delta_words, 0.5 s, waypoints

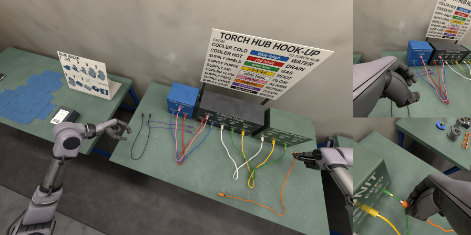R 676 744 124, -43 86 29, 82 50 -28, 7, tips 15 33 125, 21 56 126, 5 54 125, -12 43 55, -28 40 51. L -242 595 198, 63 72 -29, -27 -14 -95, 22, tips 15 -28 124, 22 -66 126, 5 -66 125, -11 -40 66, -27 -38 59. Base. Head 0 64. Camera 873, 0 90 44, 100 0 0

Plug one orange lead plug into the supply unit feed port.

R right 14 up 3 away 35 tipnear 2 ccw 2 tipleft 1 close 6t503516495i499488495m500495497r500499500l500499501 L right 0t500500500i500500500r500500500l500500500 B500500500 E500500
